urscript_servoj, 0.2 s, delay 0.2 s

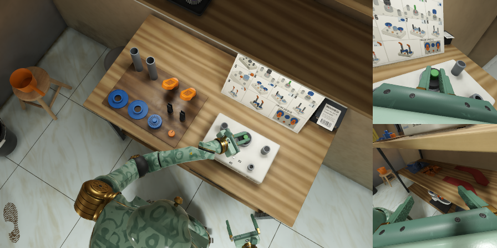R joints -25 21 4 84 132 -53 72, 287 -258 702, 68 63 -37, 70 -71 5, 110. L joints 37 3 -50 83 14 -41 -145, 588 -86 923, 75 -54 -38, -59 -81 -1, 20. Torso joints 354. Base. Camera 144 -47 2266, 26 15 -95, 51 -86 0
servoj([-0.4428, 0.3585, 0.0616, 1.4647, 2.2987, -0.9210, 1.2503]) # right
rq_move(0) # right
servoj([0.6516, 0.0600, -0.8744, 1.4431, 0.2411, -0.7243, -2.5366]) # left
rq_move(208) # left
set_torso([0.354])
set_base([0.000, 0.000, 0.0000])

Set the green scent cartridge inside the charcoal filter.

servoj([-0.4414, 0.3586, 0.0612, 1.4629, 2.2989, -0.9215, 1.2506]) # right
servoj([0.6378, 0.0491, -0.8644, 1.4106, 0.2236, -0.6861, -2.5614]) # left
rq_move(255) # left
set_base([0.000, 0.000, -0.0004])
